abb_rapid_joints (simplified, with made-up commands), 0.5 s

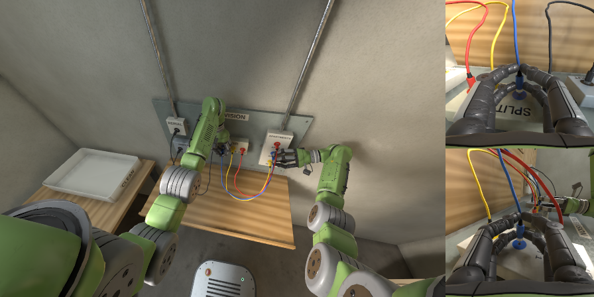R joints 22 27 25 45 130 -148 -34, 585 -170 253, 1 93 -37, -6 37 93, 0, tips 19 -5 146, 18 9 148, -18 12 146, -18 -12 146. L joints -8 19 65 27 131 144 41, 597 92 253, -2 -13 -99, 5 99 -13, 0, tips 18 7 147, 18 -9 147, -18 -12 145, -18 12 146. Torso joints 833. Base. Head 9 48. Camera 114 11 828, 66 11 -75, 16 -99 0
T_ROB_R: MoveAbsJ [22.3,26.8,25.5,45.4,129.5,-148.1,-34.4], v10, fine, tool0;
T_ROB_R: g_MoveTo 0.0;
T_ROB_R: Set_thumb [19.0,-4.7,146.4];
T_ROB_R: Set_index [18.4,9.5,147.8];
T_ROB_R: Set_middle [-18.4,11.7,146.0];
T_ROB_R: Set_ring [-18.4,-11.5,145.6];
T_ROB_L: MoveAbsJ [-7.8,18.9,65.0,27.2,131.1,144.3,40.8], v10, fine, tool0;
T_ROB_L: g_MoveTo 0.0;
T_ROB_L: Set_thumb [18.5,6.5,146.9];
T_ROB_L: Set_index [18.4,-8.6,146.9];
T_ROB_L: Set_middle [-18.4,-11.6,145.3];
T_ROB_L: Set_ring [-18.4,11.7,145.8];
Set_torso [833.2];
Set_base [0.0,0.0,0.0];
Set_head [9.1,48.1];

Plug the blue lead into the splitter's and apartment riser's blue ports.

T_ROB_R: MoveAbsJ [21.9,31.7,21.2,42.8,125.9,-144.3,-39.2], v40, fine, tool0;
T_ROB_R: Set_thumb [18.1,30.4,120.4];
T_ROB_R: Set_index [18.4,-40.5,104.4];
T_ROB_R: Set_middle [-18.4,-35.2,108.7];
T_ROB_R: Set_ring [-18.4,33.8,109.2];
T_ROB_L: MoveAbsJ [-7.7,23.4,59.9,26.8,132.8,141.9,42.4], v50, fine, tool0;
T_ROB_L: Set_thumb [18.4,-29.7,119.8];
T_ROB_L: Set_index [18.4,40.3,104.8];
T_ROB_L: Set_middle [-18.4,33.5,110.3];
T_ROB_L: Set_ring [-18.4,-34.8,108.8];
Set_base [-0.4,0.0,0.0];
Set_head [9.2,47.9];
